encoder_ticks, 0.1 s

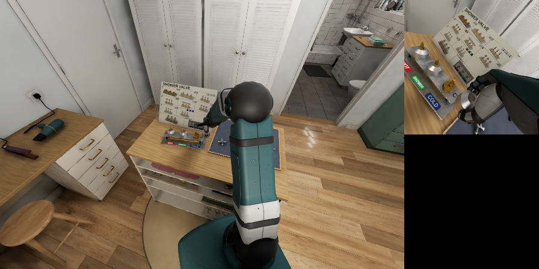R joints 7 30 110 4 9, 618 -51 139, 3 9 -100, 97 -24 1, 44, tips 15 16 125, 24 74 125, 7 75 126. Torso joints 659. Base. Head -16 46. Camera -8 150 775, 68 -19 -71, -28 -96 0
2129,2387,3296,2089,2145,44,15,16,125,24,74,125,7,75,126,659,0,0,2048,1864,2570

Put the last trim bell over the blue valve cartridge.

2085,2433,3187,2150,2152,29,16,27,123,23,69,124,6,69,124,659,0,0,2048,1863,2570
